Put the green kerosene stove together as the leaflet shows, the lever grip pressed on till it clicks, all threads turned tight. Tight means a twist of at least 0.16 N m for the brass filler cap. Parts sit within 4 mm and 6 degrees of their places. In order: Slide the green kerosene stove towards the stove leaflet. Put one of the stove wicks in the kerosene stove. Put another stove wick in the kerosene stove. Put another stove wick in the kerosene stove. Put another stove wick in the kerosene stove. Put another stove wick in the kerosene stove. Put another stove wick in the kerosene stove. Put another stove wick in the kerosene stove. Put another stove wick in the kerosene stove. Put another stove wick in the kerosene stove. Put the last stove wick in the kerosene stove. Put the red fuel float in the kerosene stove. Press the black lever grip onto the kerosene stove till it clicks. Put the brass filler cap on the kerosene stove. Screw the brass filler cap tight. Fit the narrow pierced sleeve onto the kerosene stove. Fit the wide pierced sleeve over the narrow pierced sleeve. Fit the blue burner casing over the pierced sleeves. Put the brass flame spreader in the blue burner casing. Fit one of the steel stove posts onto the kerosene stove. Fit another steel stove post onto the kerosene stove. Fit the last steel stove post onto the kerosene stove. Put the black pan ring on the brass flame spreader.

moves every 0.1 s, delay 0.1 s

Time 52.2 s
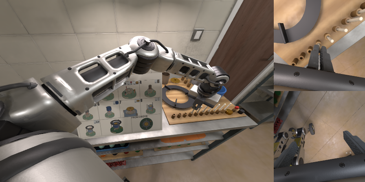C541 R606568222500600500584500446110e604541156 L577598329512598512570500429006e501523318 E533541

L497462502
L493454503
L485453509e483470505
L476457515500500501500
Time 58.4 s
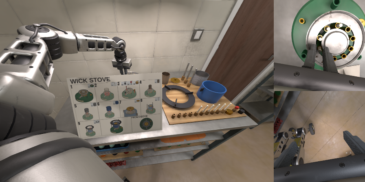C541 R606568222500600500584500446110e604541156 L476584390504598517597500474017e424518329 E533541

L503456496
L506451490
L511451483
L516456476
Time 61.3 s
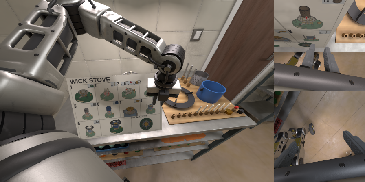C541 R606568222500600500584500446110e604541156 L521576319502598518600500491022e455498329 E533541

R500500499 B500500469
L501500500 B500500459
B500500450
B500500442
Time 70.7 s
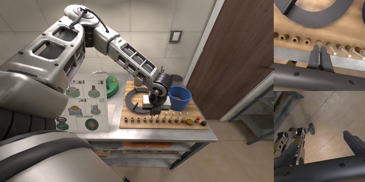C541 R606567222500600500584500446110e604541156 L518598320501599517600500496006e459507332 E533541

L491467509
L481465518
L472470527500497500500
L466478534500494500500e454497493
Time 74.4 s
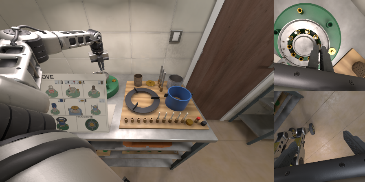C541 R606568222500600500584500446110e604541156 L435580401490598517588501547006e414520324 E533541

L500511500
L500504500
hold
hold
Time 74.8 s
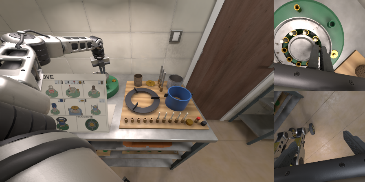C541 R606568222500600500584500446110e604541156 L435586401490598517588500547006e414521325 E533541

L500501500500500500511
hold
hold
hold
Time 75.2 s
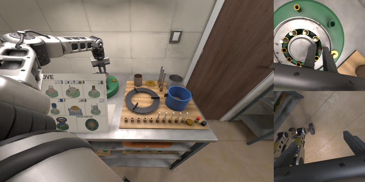C541 R606568222500600500584500446110e604541156 L435586401490598517588500547017e414521325 E533541

L500498500
L501487500
L503476498
L515473487499502500500
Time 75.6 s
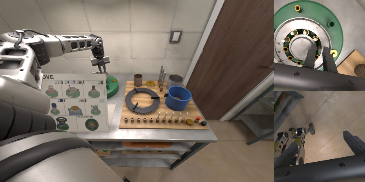C541 R606568222500600500584500446110e604541156 L435582401490598518588500547017e414521325 E533541

L527479475498503500500
L536490468498504499500
L540501465497505499505
L542507463497505499500
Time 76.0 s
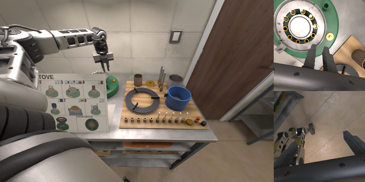C541 R606568222500600500584500446110e604541156 L447575390492598516591500542017e411519322 E533541

L542508462497505499500
L542508462497505498500
L542508463496505498500
L541508463496505498500
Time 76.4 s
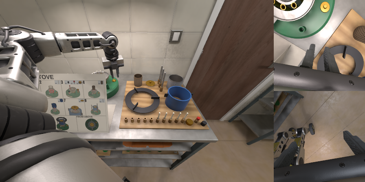C541 R606568222500600500584500446110e604541156 L465579374495599513594501535022e411519323 E533541

L542508463497505499500e515493508
L542508463497505499500e518492509
L541507464498504499500e521493510
L541508463498503499500e525495511
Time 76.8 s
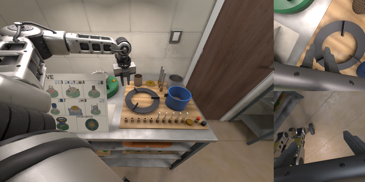C541 R606568222500600500584500446110e604541156 L483582358497600509596501528022e418517326 E533541

L541508463497504499500e528494511
L541508463497505499500
L541507463497505499500
L542508463497505499500
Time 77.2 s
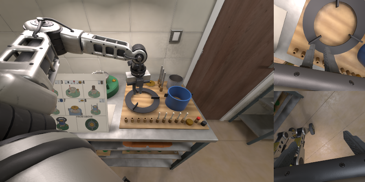C541 R606568222500600500584500446110e604541156 L501585343498600506597501523022e430514331 E533541

L541508463497505499500
L541509464496506499500
L539509466497505499500e542500503
L532509471498503499500e538499500
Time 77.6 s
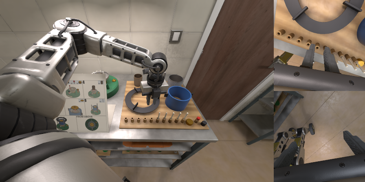C541 R606568222500600500584500446110e604541156 L518589327499600501599501515022e447515334 E533541

L523508479
L512505489
L504501497
hold
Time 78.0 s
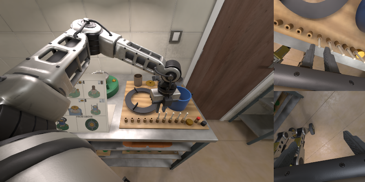C541 R606568222500600500584500446110e604541156 L527592319500600500599500513022e459515334 E533541

L500500500
L500501500
L500508500
L500514500
L500517500
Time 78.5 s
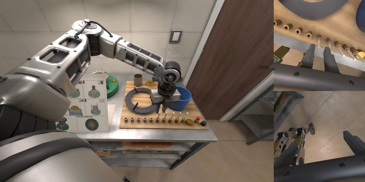C541 R606568222500600500584500446110e604541156 L527594319500600500599500513022e460515335 E533541

L500515500
hold
L500502500
hold
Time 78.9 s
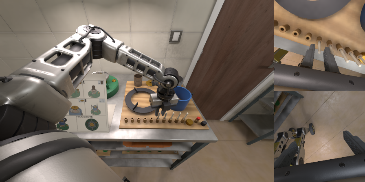C541 R606568222500600500584500446110e604541156 L527598319500600500599500513022e461518335 E533541

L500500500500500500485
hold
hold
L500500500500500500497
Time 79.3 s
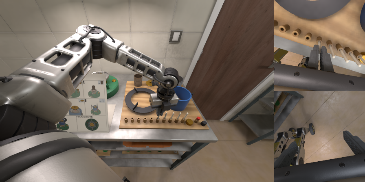C541 R606568222500600500584500446110e604541156 L527598319500600500599500513006e461518335 E533541

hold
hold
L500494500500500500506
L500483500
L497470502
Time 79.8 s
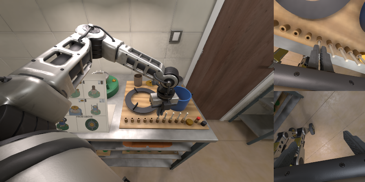C541 R606568222500600500584500446110e604541156 L527597319500600500599500513006e461518335 E533541

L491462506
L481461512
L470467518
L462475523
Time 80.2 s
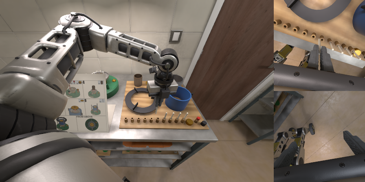C541 R606568222500600500584500446110e604541156 L521581323500600500599500513006e453512334 E533541

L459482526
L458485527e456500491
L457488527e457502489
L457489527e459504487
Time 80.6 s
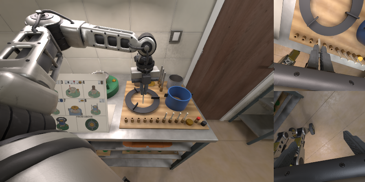C541 R606568222500600500584500446110e604541156 L504573334500600500599500513006e434511331 E533541

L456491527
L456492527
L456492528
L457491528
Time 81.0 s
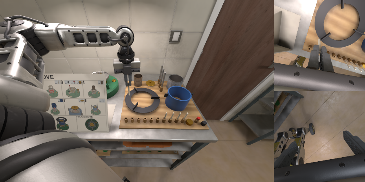C541 R606568222500600500584500446110e604541156 L485570345500600500599500513006e417514325 E533541

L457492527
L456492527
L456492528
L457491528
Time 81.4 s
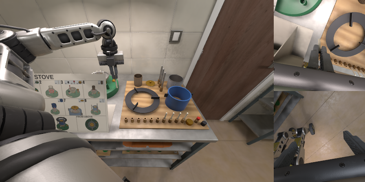C541 R606568222500600500584500446110e604541156 L466566357500600499599500513006e406519319 E533541

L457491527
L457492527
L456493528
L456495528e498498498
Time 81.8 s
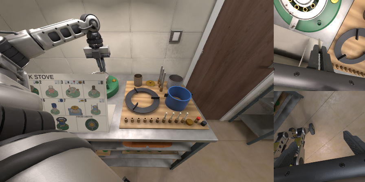C541 R606568222500600500584500446110e604541156 L447562369500600499599500513006e402522315 E533541

L456497528e499497498
L457499527e502496501
L458504526
L465510523
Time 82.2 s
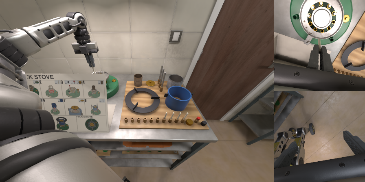C541 R606568222500600500584500446110e604541156 L429561380500600499599500513006e401521315 E533541

L477516516
L488515509
hold
hold
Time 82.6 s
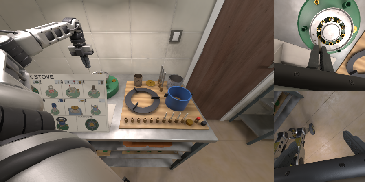C541 R606568222500600500584500446110e604541156 L419567386500600500599500513006e403521317 E533541

L500500500
hold
L500504500501500500500
L501509500502500500500
L501511500
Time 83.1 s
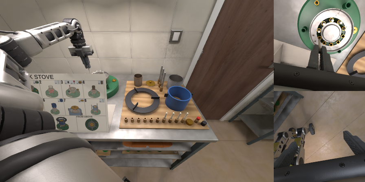C541 R606568222500600500584500446110e604541156 L419567386500600500599500513006e403522316 E533541

L501510500
L500514500
L500522500
L500528500
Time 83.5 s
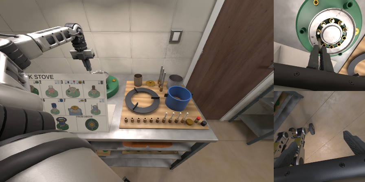C541 R606568222500600500584500446110e604541156 L420572386500600502599500513006e402523316 E533541

L500530500
L500525500
L500516500
L500507500
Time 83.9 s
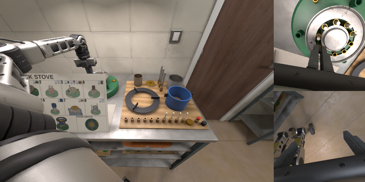C541 R606568222500600500584500446110e604541156 L420584386500600501599500513006e401526316 E533541

hold
L500501500
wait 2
L500501500500500500511
hold
